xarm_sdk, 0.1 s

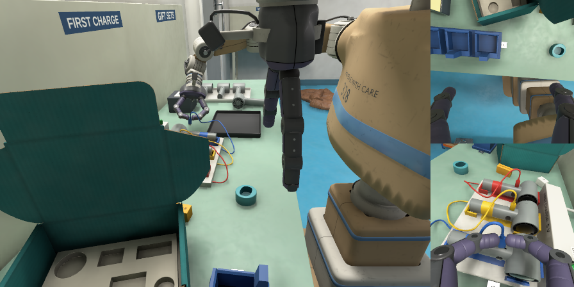R 509 -257 102, 4 82 -58, 98 7 16, 6, tips 0 -11 130, 0 11 131. L 319 240 273, 0 0 -100, 0 -100 0, 126, tips 0 75 146, 0 -74 147. Base. Camera 377 517 419, 6 -88 -47, -100 -4 -5
right.set_servo_cartesian([509.0, -257.0, 101.9, 164.1, -53.1, 107.0])
right.set_gripper_position(40)
right.move_thumb(0.0, -11.3, 130.1)
right.move_index(0.0, 11.3, 131.3)
left.set_servo_cartesian([319.0, 239.8, 273.1, -179.9, 0.1, 0.0])
left.set_gripper_position(850)
left.move_thumb(0.0, 74.6, 146.0)
left.move_index(0.0, -74.0, 146.6)
base.move(0.0, 0.0, 0.0)

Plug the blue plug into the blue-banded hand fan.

right.set_servo_cartesian([517.3, -257.9, 94.3, 170.5, -61.0, 95.1])
right.set_gripper_position(0)
right.move_thumb(0.0, 8.4, 115.0)
right.move_index(0.0, -18.9, 106.1)
left.set_servo_cartesian([318.9, 239.6, 273.0, -179.9, 0.1, 0.0])
